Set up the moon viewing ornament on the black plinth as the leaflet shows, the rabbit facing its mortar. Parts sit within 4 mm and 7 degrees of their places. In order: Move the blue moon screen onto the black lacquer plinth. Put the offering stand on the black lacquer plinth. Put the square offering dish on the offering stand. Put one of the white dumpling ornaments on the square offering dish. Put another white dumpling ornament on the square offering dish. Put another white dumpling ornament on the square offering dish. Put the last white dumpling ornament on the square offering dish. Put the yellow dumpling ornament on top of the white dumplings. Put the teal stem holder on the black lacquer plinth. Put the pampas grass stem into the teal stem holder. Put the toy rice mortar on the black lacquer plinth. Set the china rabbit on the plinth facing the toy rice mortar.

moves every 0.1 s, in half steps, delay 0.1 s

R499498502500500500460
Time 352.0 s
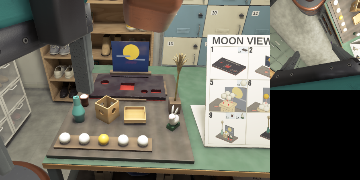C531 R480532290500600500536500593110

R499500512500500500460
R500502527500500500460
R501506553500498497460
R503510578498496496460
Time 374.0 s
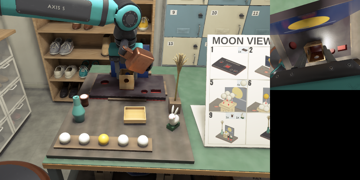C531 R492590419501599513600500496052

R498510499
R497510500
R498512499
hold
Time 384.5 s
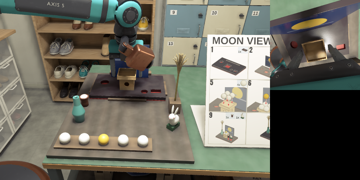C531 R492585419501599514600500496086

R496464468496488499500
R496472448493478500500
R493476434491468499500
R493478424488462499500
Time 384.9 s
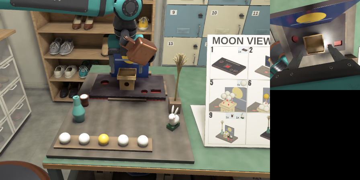C531 R492580412499599511600500506086

R493480421487458498500
R494484422485456497500
R495488428485454497500
R496492430486454495500
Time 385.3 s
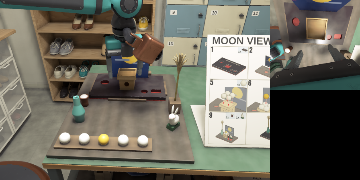C531 R491578400499600503595500530086

R497494432487454493500
R496496433487454493500
R496496433489454492500
R497498436487454491500
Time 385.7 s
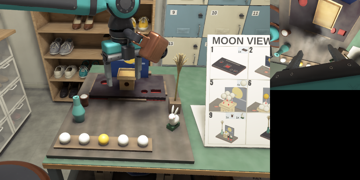C531 R491577389502600497584500554086

R498500437487454491500
R497504439488454489500
R499504440490454490500
R499508440491454489500
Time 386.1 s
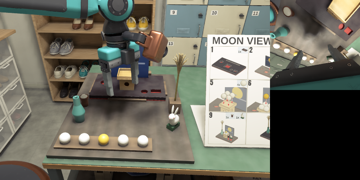C531 R491578379509599492567500574086

R500510438491454489500
R499510440492454487500
R499514440492454487500
R499514440495454486500
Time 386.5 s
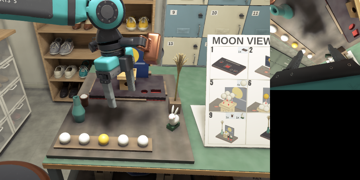C531 R492580369518598491545500589086

R500518438495454486500
R500520436496456485500
R501524434496456485500
R499528433498458486500
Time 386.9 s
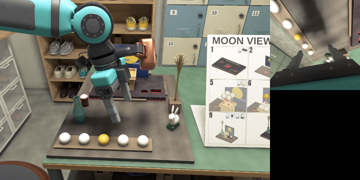C531 R492584359528596494521500598086

R501530437498460489500
R502532450500468490500
R502530462499478492500
R502522480
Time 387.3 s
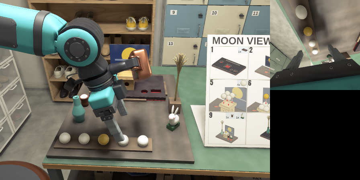C531 R492589350534594500501499600086

hold
R498502499500498500500
hold
hold
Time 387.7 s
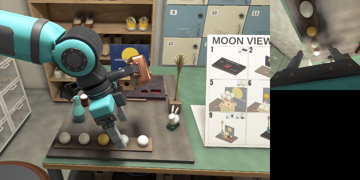C531 R493591349535594501499500600086

hold
R498498499
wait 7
R499498502
hold
hold
R500514503500502500461
R504530505
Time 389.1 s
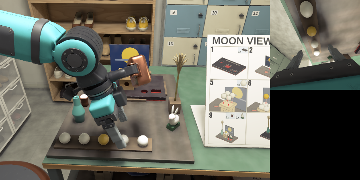C531 R493591349534594501499500600083

R506540505
R506536502
R503522500
hold
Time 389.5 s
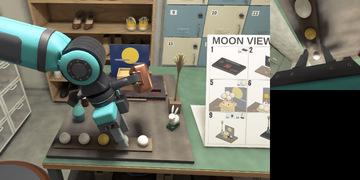C531 R494598349534594500500500600047

hold
hold
R499498502500500500476
hold
hold
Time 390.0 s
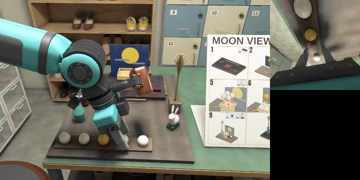C531 R494598349534594500500500600029

hold
hold
R497500500500500500494
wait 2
R499486502
R498472503
R498462513
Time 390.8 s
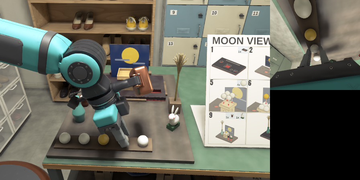C531 R494597349534594500500500600028

R496460529499500502500
R495460555499500504500
R493460581500502507500
R491460605501502513500
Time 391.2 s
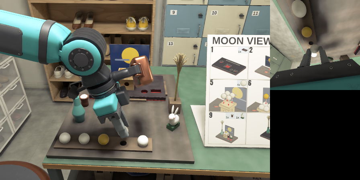C531 R494591355533594500500500600028

R491460619501502513500
R490462626501502516500
R491464629500502517500
R488464629502502518500
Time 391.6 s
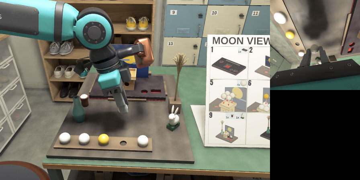C531 R493585374526597499501501600028

R488464629502502518500
R488464629503504517500
R489464628503504517500
R491470622501502516500
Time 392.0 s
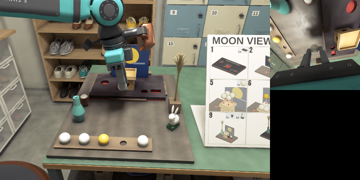C531 R491579395516599499503501600028

R491476609501502513500
R492488586501502508500
R493498561
R495502534503500502500
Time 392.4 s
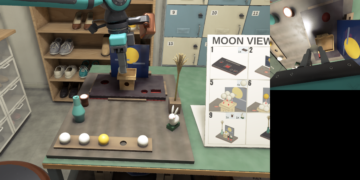C531 R490576411510599498504501600028

hold
hold
R498498499500500500500
R498498499
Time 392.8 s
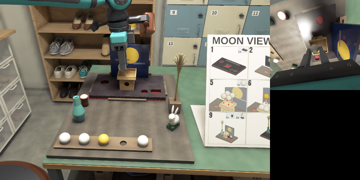C531 R490577415509600500504500600028

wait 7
R497496498
hold
hold
R497498498
R497502498
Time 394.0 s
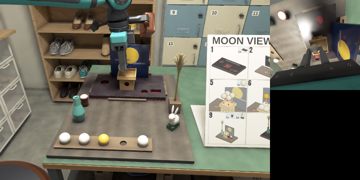C531 R490577415509600499504500600028

R497504498
R497506498
R497508498
R497510498
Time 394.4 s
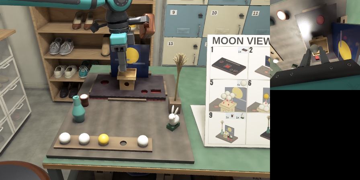C531 R490578415509600499504500600028

R498510499
R498510499
R498510499
R497510498
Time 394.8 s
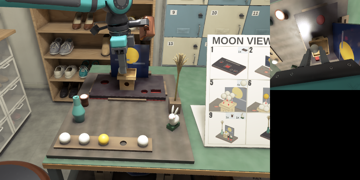C531 R490580415509600499504500600028

R496508499
R497508500
R497506500
hold
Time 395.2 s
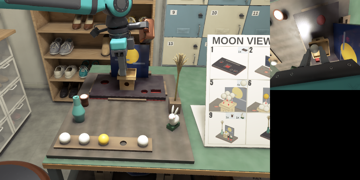C531 R490582415509600499504500600028

hold
hold
R498498499500500500510
R498498499500500500506
hold
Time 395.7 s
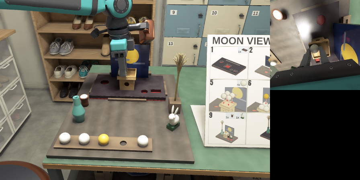C531 R490583415509600499504500600033

hold
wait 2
R498482499500500500513
R498468496
R501458486
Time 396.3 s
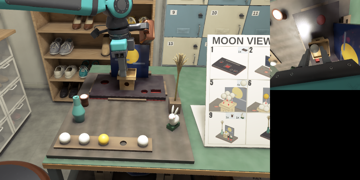C531 R490582415509600499504500600045

R503458468500500497500
R510462438499500494500
R515466410500498490500
R521472385499498487500
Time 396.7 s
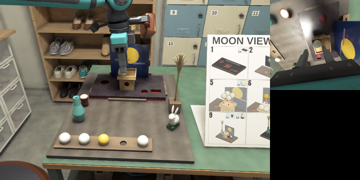C531 R491576409510599499504500600047

R525478370501498486500
R527492364499498484500
R528502362498498482500
R528516362498498482500
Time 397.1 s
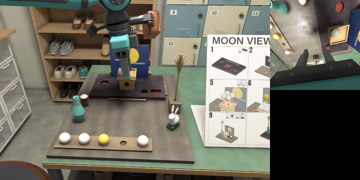C531 R495573391517599500503500600047

R527530364500498480500
R526542368498496482500
R525554373498496482500
R525558383497498483500
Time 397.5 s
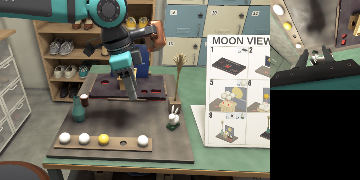C531 R500578367528596500501499600047

R523560396498498486500
R519554422498500489500
R514546446
R507530470
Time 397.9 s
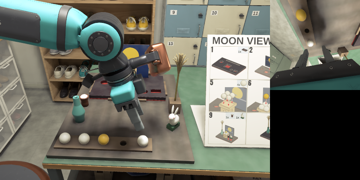C531 R504587351535594500500500600047

R502514487
hold
hold
hold
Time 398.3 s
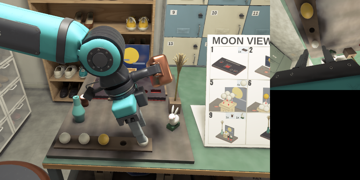C531 R505590348535594500500500600047

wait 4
R503514502501498498500
R508530503
R509542504
R508538503
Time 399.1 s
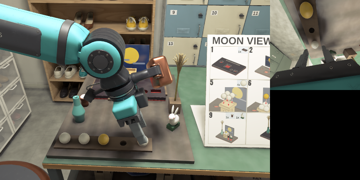C531 R506593348536593500500500600047

R504524501
hold
R498502499
hold
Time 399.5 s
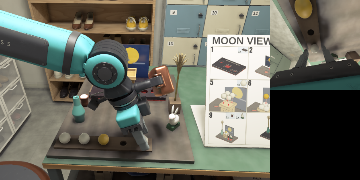C531 R507598349536593500499500600047

hold
R497498500500500500476
hold
hold
hold
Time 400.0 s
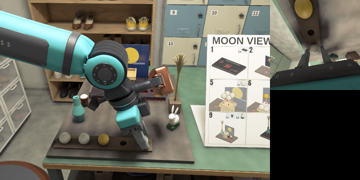C531 R507598349536593500499500600028

hold
R498498499500500500494
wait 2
R498482499
R499466502
R496442509500496500500
R494426523500492503500
